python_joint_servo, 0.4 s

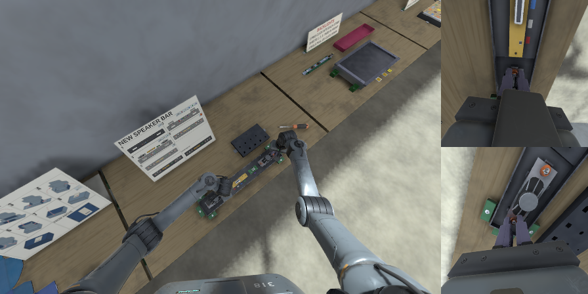R joints 22 10 6 50 -22 -72 29, 523 -352 39, 0 0 -100, 30 95 0, 13. L joints 17 5 -56 72 -56 -69 45, 311 -25 38, -1 0 -100, -90 -44 1, 13. Torso joints 636. Base. Head -4 68. Camera 217 -4 944, 38 -3 -93, -7 -100 0
right.servo_j([0.386, 0.176, 0.110, 0.873, -0.385, -1.257, 0.507])
right.gripper.move(0.013)
left.servo_j([0.300, 0.087, -0.977, 1.262, -0.986, -1.205, 0.787])
left.gripper.move(0.013)
torso.move(0.636)
base.move(0.000, 0.000, 0.000)
head.move(-0.070, 1.185)

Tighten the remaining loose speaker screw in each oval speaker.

right.servo_j([0.418, 0.225, 0.051, 0.818, -0.547, -1.203, 0.299])
right.gripper.move(0.000)
left.servo_j([0.130, 0.055, -0.828, 1.339, -0.612, -1.347, 1.216])
left.gripper.move(0.000)
